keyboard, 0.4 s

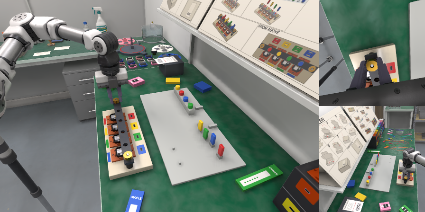R -180 430 631, 0 100 0, 96 0 29, 23. Base. Camera 506, -1 59 80, 100 2 0

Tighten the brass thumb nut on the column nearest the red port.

> e48 x9
